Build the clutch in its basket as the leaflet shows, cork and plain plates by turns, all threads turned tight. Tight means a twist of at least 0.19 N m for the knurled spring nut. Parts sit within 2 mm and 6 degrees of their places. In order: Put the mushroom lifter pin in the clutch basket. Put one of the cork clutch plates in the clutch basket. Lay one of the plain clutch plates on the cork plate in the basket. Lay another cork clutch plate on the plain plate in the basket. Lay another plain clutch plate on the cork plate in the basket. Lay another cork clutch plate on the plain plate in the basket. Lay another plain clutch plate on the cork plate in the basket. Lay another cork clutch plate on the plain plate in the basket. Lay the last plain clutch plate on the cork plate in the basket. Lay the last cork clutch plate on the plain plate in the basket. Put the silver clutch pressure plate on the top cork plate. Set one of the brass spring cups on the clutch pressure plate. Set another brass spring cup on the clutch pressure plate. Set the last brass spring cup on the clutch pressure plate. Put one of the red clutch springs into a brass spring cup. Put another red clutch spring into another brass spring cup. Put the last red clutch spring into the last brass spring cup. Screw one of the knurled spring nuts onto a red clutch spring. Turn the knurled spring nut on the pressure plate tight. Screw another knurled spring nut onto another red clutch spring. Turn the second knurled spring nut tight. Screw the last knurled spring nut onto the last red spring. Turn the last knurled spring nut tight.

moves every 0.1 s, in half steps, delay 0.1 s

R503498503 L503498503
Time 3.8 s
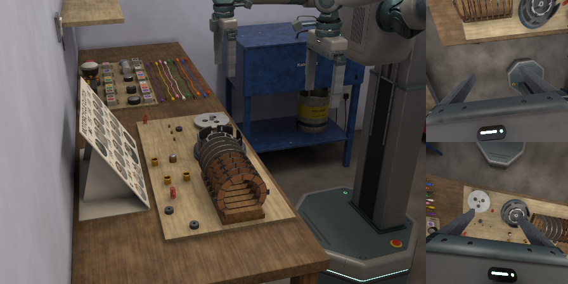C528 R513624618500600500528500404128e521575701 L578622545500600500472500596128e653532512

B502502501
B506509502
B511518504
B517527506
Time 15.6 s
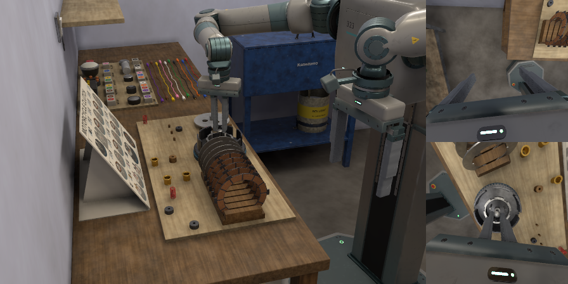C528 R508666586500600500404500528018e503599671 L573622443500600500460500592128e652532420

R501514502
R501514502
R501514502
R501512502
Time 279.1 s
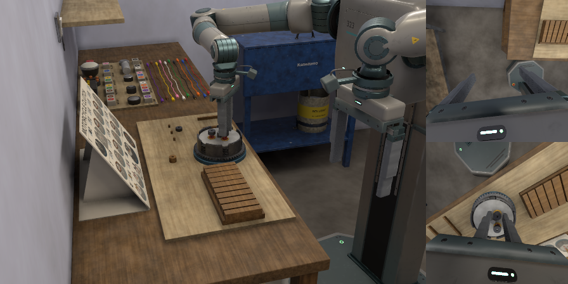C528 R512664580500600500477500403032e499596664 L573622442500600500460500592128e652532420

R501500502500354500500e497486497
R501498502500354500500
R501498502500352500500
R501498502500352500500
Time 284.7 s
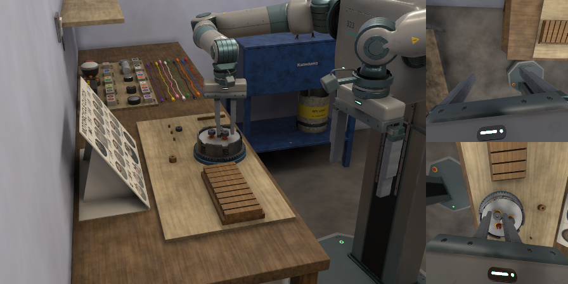C528 R512665580500600500402500480032e500600664 L573622442500600500460500592128e652532420

R501498502500354500500
R501498502499354498500
R501498502499354498500
R501498502500354500500
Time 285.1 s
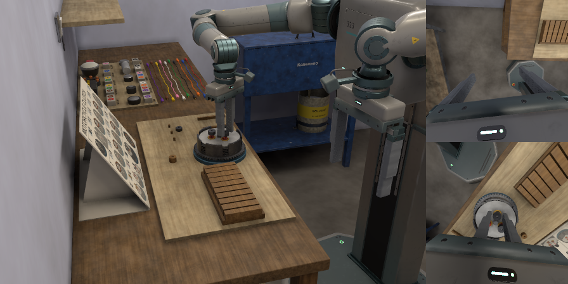C528 R512665580500600500448500415032e499597664 L573622442500600500460500592128e652532420

R501498502500354500500e496484498
R501500502500352500500
R501500502500352500500
R501498502500354500500
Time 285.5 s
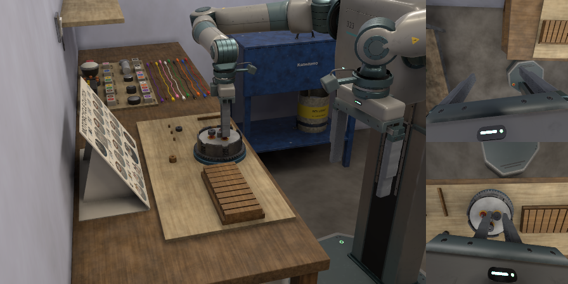C528 R512665580500600500528500404032e499595664 L573622442500600500460500592128e652532420

R501498502500354500500e496482495
R501498502500354500500
R501498502498354501500
R501498502500368500500
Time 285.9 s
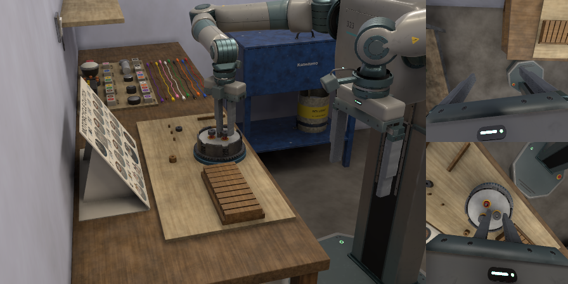C528 R512665580500600500589500455032e499592664 L573621442500600500460500592128e652532420

R503500503500444500500
R501498502500534500468
R501500502500606500500e501510502
R503498500500636500500
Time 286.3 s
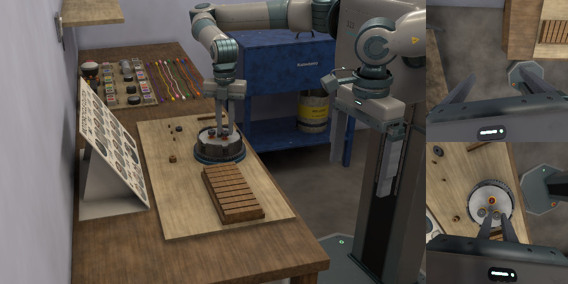C528 R512665580500600500592500460023e499593664 L573622442500600500460500592128e652532420

R503498500500644500500
R503498500500646500500e500510497
R503498500500646500500
R501498502500646500500
